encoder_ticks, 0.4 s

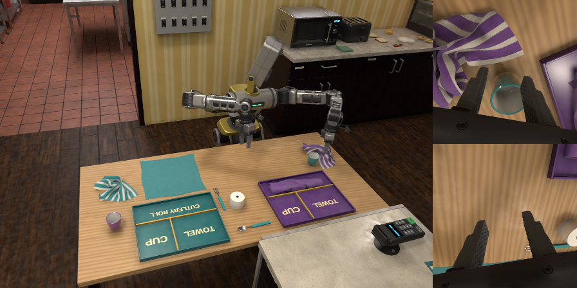R joints 132 46 -108 108 -69 88 -47, 421 -186 170, 19 0 -98, 95 26 18, 45. L joints 108 49 -96 88 100 -94 -88, 498 265 102, 7 -2 -100, 79 -61 7, 43. Torso joints 290. Base. Camera 1708 -798 1178, -77 27 -58, 30 95 4
3547,2570,816,3282,1267,3047,1518,45,3275,2609,957,3052,3183,980,1042,43,290,0,0,2048

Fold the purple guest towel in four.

3570,2635,821,3330,1275,3082,1469,51,3261,2544,924,2936,3195,963,893,34,289,0,0,2048
